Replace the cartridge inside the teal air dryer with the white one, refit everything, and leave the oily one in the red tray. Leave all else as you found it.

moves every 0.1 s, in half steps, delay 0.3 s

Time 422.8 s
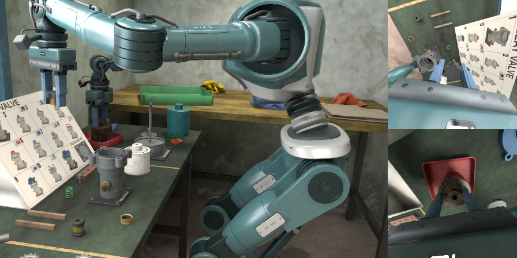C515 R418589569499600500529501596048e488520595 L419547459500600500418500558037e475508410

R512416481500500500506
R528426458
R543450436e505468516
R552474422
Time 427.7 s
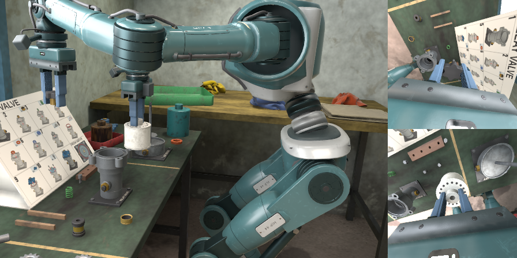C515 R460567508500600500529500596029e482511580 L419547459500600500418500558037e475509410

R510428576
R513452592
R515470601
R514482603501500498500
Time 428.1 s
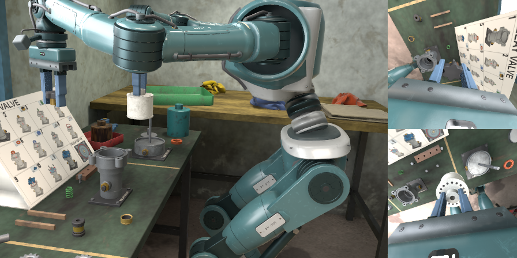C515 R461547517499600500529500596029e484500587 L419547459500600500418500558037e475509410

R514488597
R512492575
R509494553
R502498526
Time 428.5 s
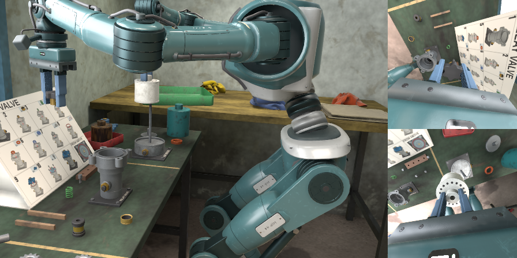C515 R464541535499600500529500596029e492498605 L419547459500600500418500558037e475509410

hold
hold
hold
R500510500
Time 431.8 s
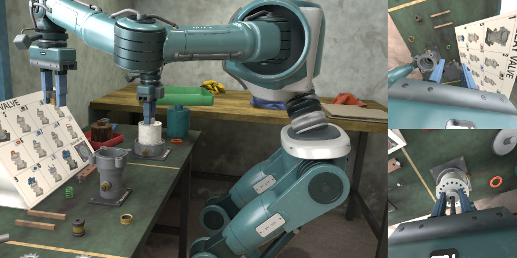C515 R465579547500600500529500596029e499518615 L419547459500600500418500558037e475509410

hold
R502518501501500498510
R500506500501500498519
R500502500
R499502496500500500500e498492499
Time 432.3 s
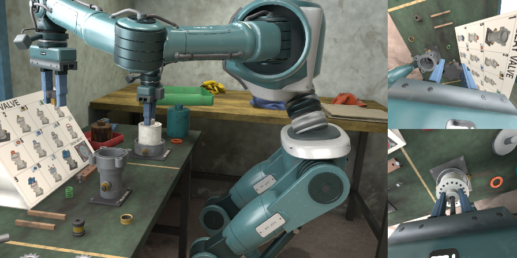C515 R465579547499600500529500596029e499518615 L420547459500600500418500558037e475509410

hold
R500498500
R500480500
R500454500
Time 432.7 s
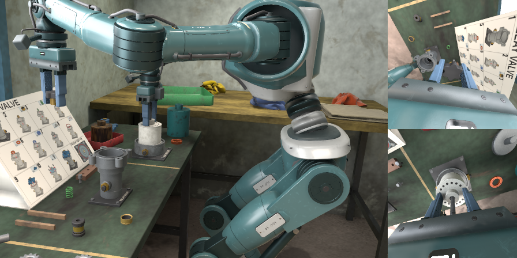C515 R465579547500600500529500596048e499518615 L419547459500600500418500558037e475508410

R500424500
R501406504500500500508
R507408523
R517428545
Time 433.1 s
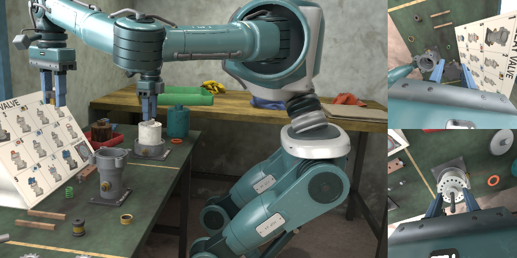C515 R465573547500600500529500596048e499515615 L419547459500600500418500558037e475508410

R526468571
R532506592
R537526602
R539528602
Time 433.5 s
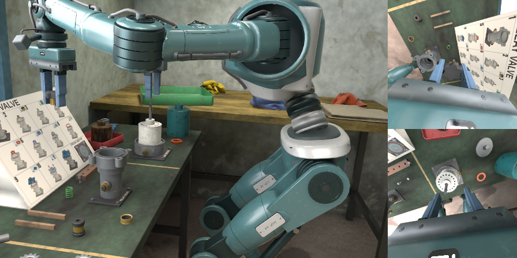C515 R467555554499600500529500596056e502507619 L419547459500600500418500558037e475508410

R537526602
R537526602
R538526600
R536524599
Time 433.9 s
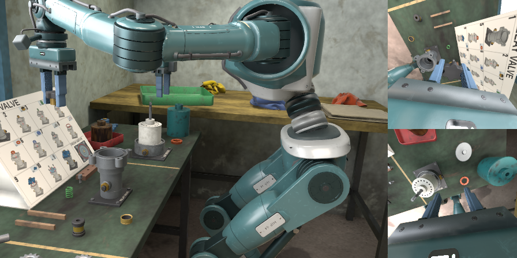C515 R475560576500600500529500596056e520508633 L419547459500600500418500558037e475508410

R534524599
R534522592
R528518572
R518512550500500500500
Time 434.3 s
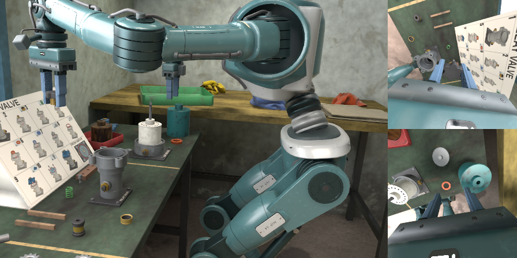C515 R482565597500600500529500596056e540509641 L419547459500600500418500558037e475508410

R509508526
hold
hold
hold
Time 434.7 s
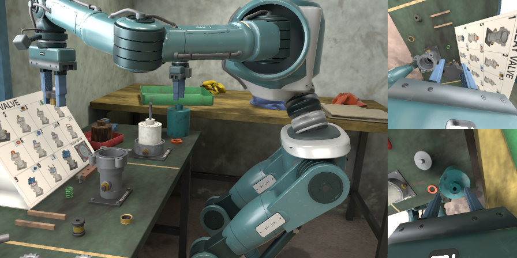C515 R487569611500600500529500596056e554508643 L419547459500600500418500558037e475508410

hold
R499516502500502500494
R499532502
R499540502
R499538502
R499530502
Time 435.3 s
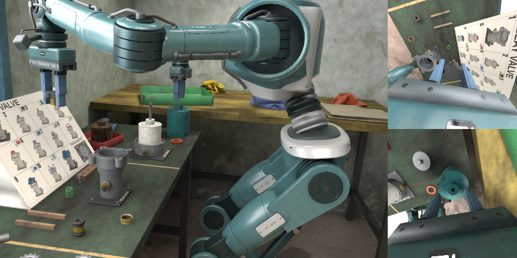C515 R487569611500600500529500596056e555508643 L419547459500600500418500558037e475508410

R500520500
R500510500
hold
hold
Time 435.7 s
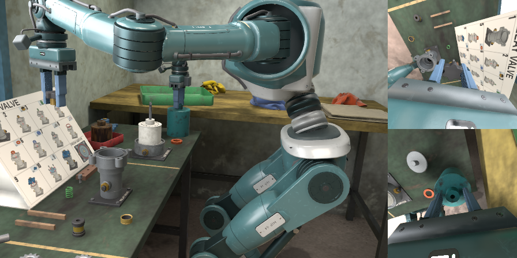C515 R487578612500600500530500595050e554509643 L419547459500600500418500558037e475508410

R500500500500500500460
R500500500500500500460
R500500500500500500460
R500500500500500500460
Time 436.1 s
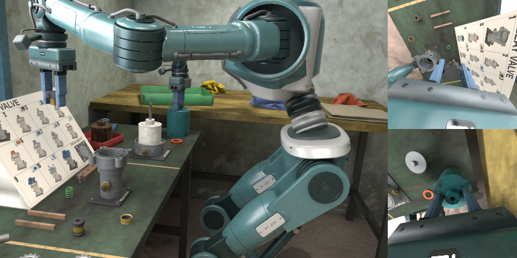C515 R486579612500600500530500595050e554510643 L419547459500600500418500558037e475508410

hold
hold
hold
hold
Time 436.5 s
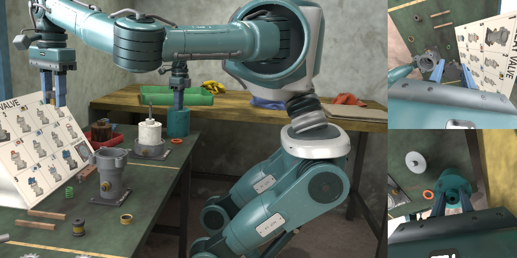C515 R486579612500600500530500595031e554510643 L419547459500600500418500558037e475508410

R500478500
R500452500
R498420499
R499400497
R495390490
R491392481e481478500 Le498500499
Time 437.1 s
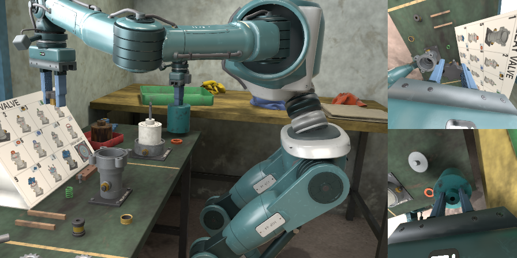C515 R487573612500600500530500595031e554509643 L419547460500600500418500558037e475508410

R485402462
R478412443
R471430424
R467446412
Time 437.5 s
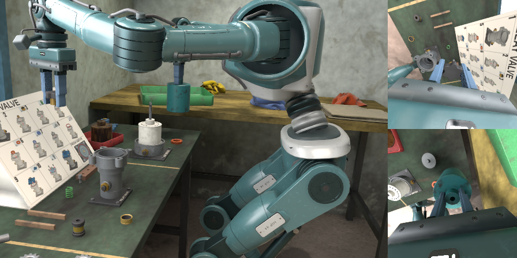C515 R486551609500600500530500595031e553505643 L419547460500600500418500558037e475508410

R465460403
R464470401e408478467
R464474401e410472459
R464474401
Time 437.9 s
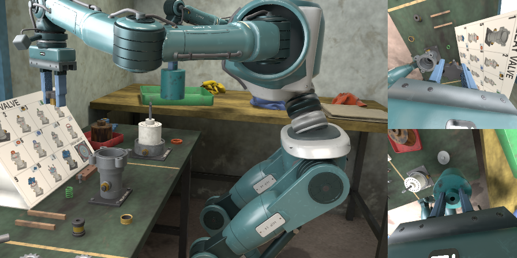C515 R480537592500600500530500595031e538501641 L419547460500600500418500558037e475508410

R465472399
R465474399e421466438
R465474403e431454432
R467478410e441464435
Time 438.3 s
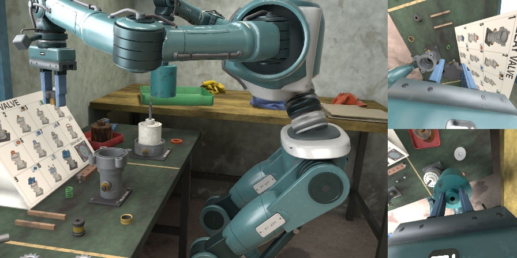C515 R473532571500600500530500595031e518496632 L419547459500600500418500558037e475508410

R476492436e459480451
R487508462
R494510486
R499504496
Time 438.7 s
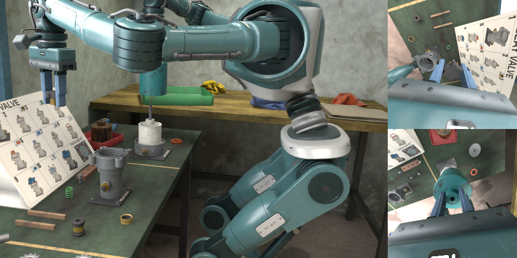C515 R467527553500600500530500595031e502489617 L419547459500600500418500558037e475508410

hold
hold
R500512500
R500530500
R502548501
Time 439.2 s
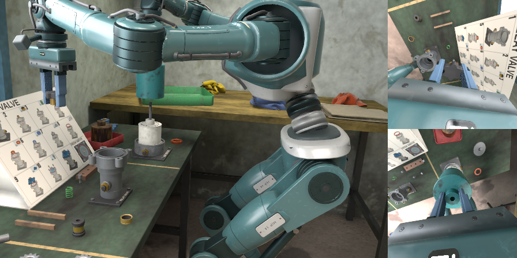C515 R465529547500600500530500595031e499488613 L419547460500600500418500558037e475508410

R501560503
R502566501
R502566501
R500554500
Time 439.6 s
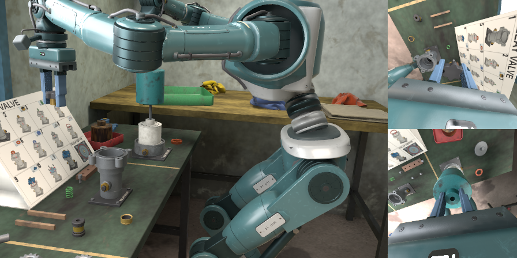C515 R465535547500600500530500595031e499492614 L419547459500600500418500558037e475508410

R500540500
R500532500
R502530501
R502528501
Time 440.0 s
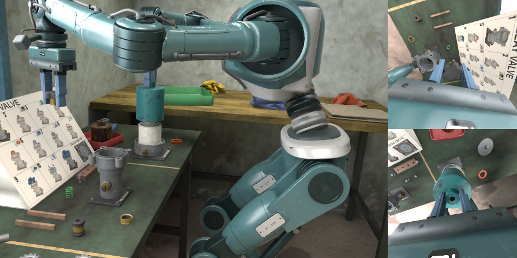C515 R465548548500600500530500595031e499499615 L419547459500600500418500558037e475508410

R500528500
R500528500
R500530500
R500528500
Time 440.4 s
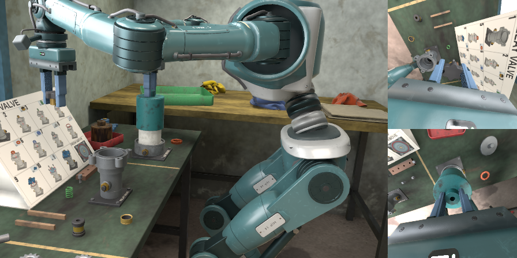C515 R465556548500600500530500595031e499502616 L419547459500600500418500558037e475508410

R501528498
R502524501
R502520501
R500518500
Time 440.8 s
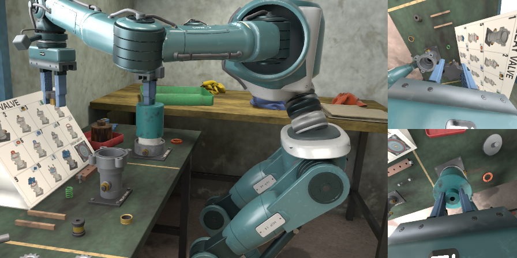C515 R465563548500600500530500595031e499506615 L419547459500600500418500558037e475508410

R500516500
R500508500
hold
hold
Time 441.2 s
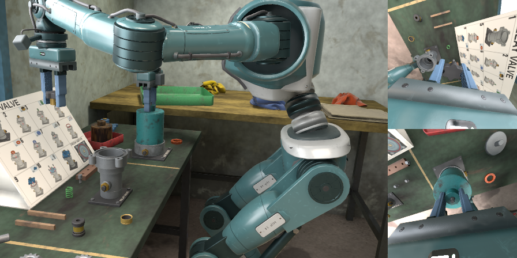C515 R465568548500600500530500595031e499508615 L419547459500600500418500558037e475508410

R502504501500500500510
R502504501500500500519
hold
hold
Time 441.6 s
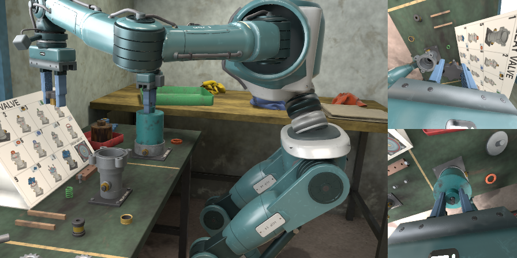C515 R465569548500600500530500595031e499509615 L419547459500600500418500558037e475508410

hold
R500500500 L501500503
R500482500e498482499 L511502520
R497458501500500500540 L522502543e492498512
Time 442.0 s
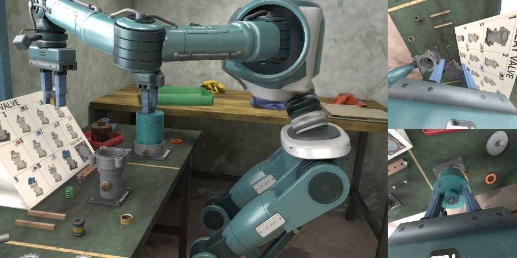C515 R465569548500600500530500595050e499509615 L419547459500600500418500558037e475508410

R494432513500500500540 L535502568
R489422530500500500540 L545504585
R479442560500502500540 L552510596
R471468587500502500540 L553506598
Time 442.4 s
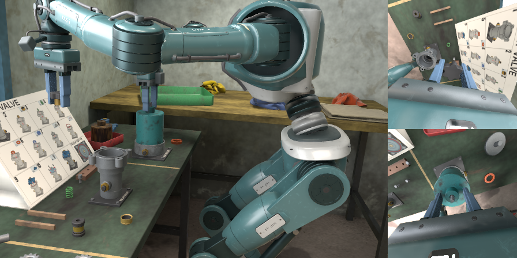C515 R465565548500600500530500595050e499505615 L421548464500600500418500558037e474509411

R467484601500502500533 L553504598
R464486602 L553506598
R465486600 L551508598e478504564
R465488600 L553508598e480502569
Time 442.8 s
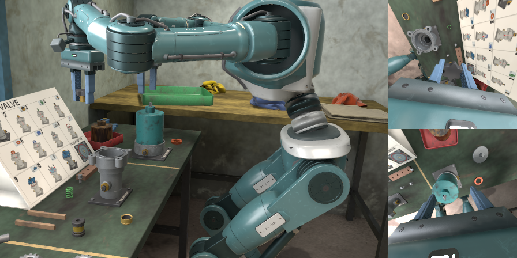C515 R461553559500600500531500595086e504500621 L432549483500600500418500558037e470510419

R465488600 L553506598e482502576
R467488601 L553506598e486504579
R467488599500502500500 L551506598503500499500e490502581
R468488590 L551504598e495502584
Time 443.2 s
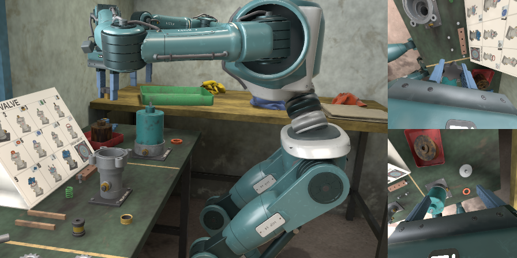C515 R453550581500600499531501595110e512500628 L443551504500600499418500558037e465511433

R476490570 L553506598e500498588
R483494547 L553508598
R492496525 L551510593
L545516583
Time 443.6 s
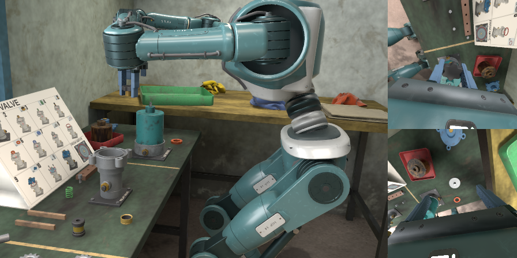C515 R446548599500600499532501595110e515500630 L452552522500600500418500558037e462512451

R500500500 L531528556
L514534528
L504524508
L501508503
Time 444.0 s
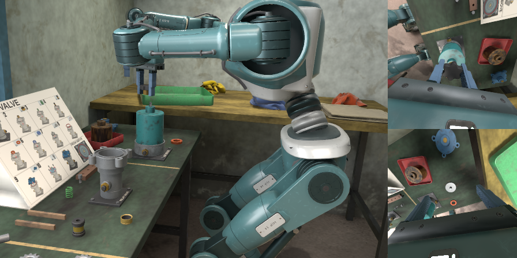C515 R443547608500600499532501595110e515499630 L464555545500600500418500558037e464512470

hold
hold
L501506498
L499514497
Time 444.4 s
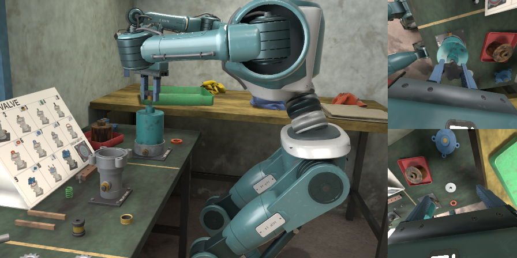C515 R443547608500600500532500595110e515499630 L466559548500600500418500558037e465515473

L499516497
L500514500
L500512500
L500512500
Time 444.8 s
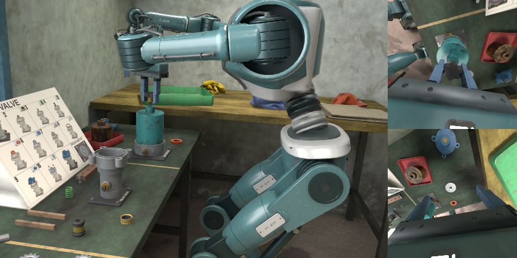C515 R443547608500600500532500595110e515499630 L466561548500600500418500558037e465515473

hold
hold
L500502500498516499500
L500502500500534500500
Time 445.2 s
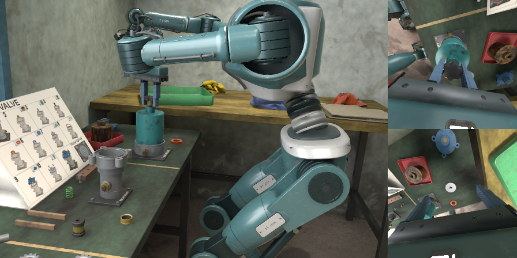C515 R443547608500600500532500595110e515499630 L466564548500600500418500558038e465517473

L501502498500554500500
L501502498500570500500
L501502498500588500500e497486501
L501502498499602502500
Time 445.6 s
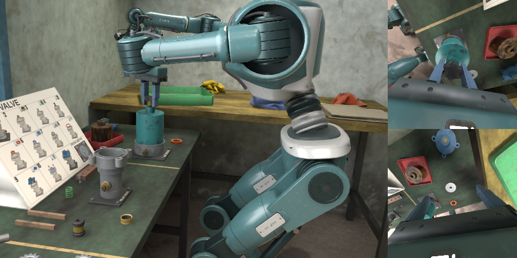C515 R443547608500600500532501595110e515499630 L466564548500600500429500570037e465517473

L501502498499610502500
L501502498499610502500
L501502496501610503500
L501502496501612503500
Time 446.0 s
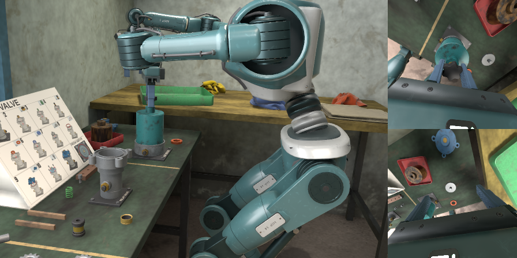C515 R443547608500600500532501595110e515499630 L466564549500600500487500599037e465515473

L501502496501612503500e497490495
L501502496501612503500
L501502496502610501500
L502502494502610501500
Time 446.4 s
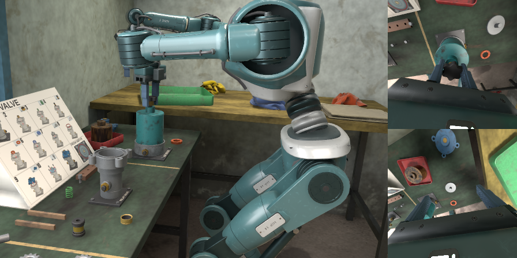C515 R443547608500600499532501595110e515499630 L466564549500600500562500578037e465514473

L500502494502610501500
L500502494502612501500e497488491
L500502494502612501500
L499502496502610501500
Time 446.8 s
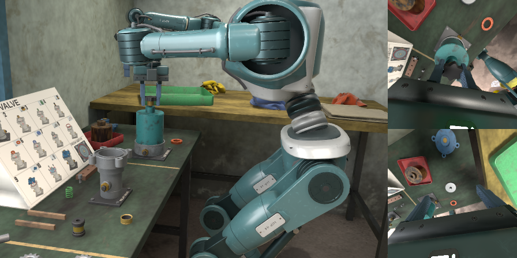C515 R443547608500600499532501595110e515499630 L466564549500600499600500510037e465513473

L499500496502610501500
L497500495502610501500
L497500495502610501500
L497500495503610499500
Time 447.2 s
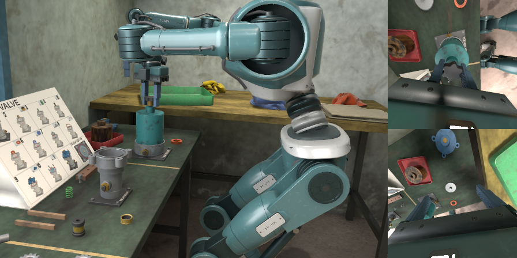C515 R443547608500600499532501595110e515499630 L466564549500600499576499435037e465511473

L497500497503610499500e498496493
L497500497503610499500
L497500497503610499500
L497500497503612499500
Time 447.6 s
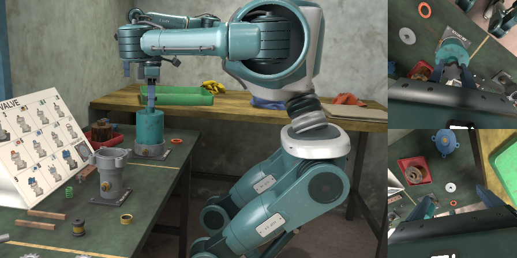C515 R443547608500600499532501595110e515499630 L466564548500600499506499400037e465511473

L499500497503610499500e498496493
L498500499503602499500
L498500499503566499500
hold
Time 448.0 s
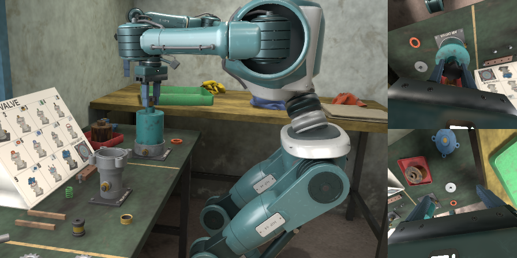C515 R443547608500600500532501595110e515499630 L466564548499600499432499427037e465510473

hold
hold
L498500499501500498513
L498500499501498498500
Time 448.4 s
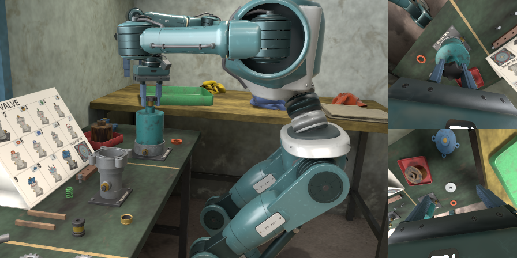C515 R443547608500600500532501595110e515499630 L466564548499600499409499458037e464509473

L500500500503496499500
L502500501503488499500
L500500500501452498500
L500500500501412498500e499498502
L500500500500392500500
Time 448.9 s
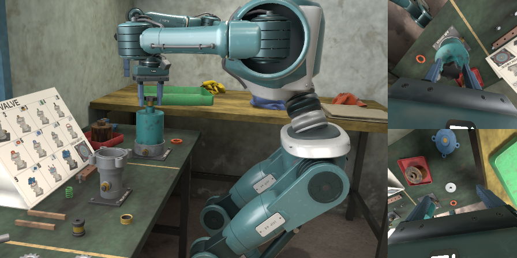C515 R443547608500600500532500595110e515499630 L466564548500600500410500457050e464509472

L500500500498388499500
L500500500498386499500
L500500500500386500500e500500500
L500500500500386500500
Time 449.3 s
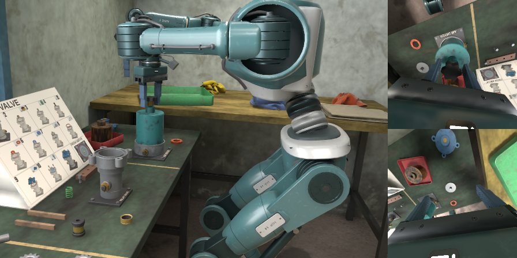C515 R443547608500600500532500595110e515499630 L466564548500600500444500417050e464510472

L500500500500386500500
L500500500501388498500
L500500500501388498500e500502500
L500500500499388497500
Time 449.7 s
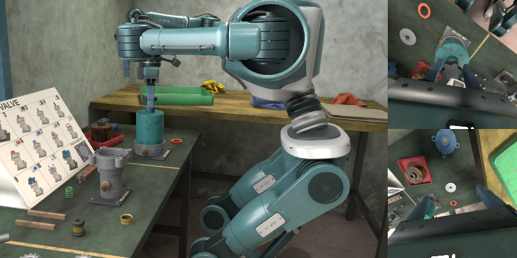C515 R443547608500600500532501595110e515499630 L466564548500600500514500401050e464510472

L500500500498388499500
L500500500498386499500e501506498
L500500500500386500500
L500498500500386500500e500502500
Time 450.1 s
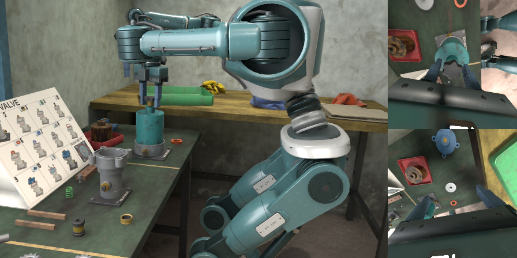C515 R443547608500600500532501595110e515499630 L466564548500600500587500451050e464511472

L500500500500388500500
L498500499500388500500
L500500500501388498500e500504500
L500500500501386498500
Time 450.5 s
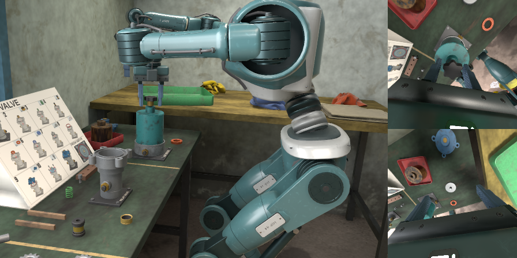C515 R443547608500600500532500595110e515499630 L466564548500600500595500531050e465513472

L500500500500388500500
L501500498500388500500
L500500500501388498500e501506498
L500500500501386498500
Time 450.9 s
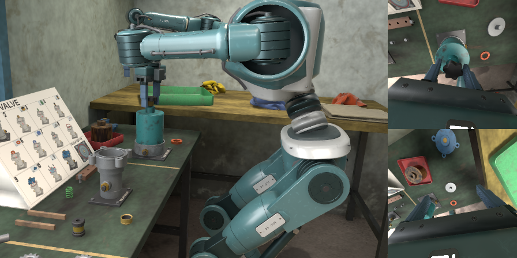C515 R443547608500600500532500595110e515499630 L466564548500600500541500591050e465514472

L500500500498390499500
L500500500498404499500
L500500500500424500482e500502500
L500500500500454500500
